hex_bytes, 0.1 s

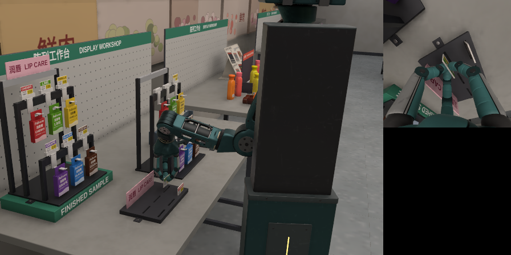R -76 637 1332, 0 100 0, 15 0 -99, 0, tips 0 -7 152, 10 6 153, -6 4 152. Base. Camera 700, 1 32 95, 100 -3 0

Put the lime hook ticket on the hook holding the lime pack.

82D77D71083881E7E4FFE800800800800800800800800800800800800
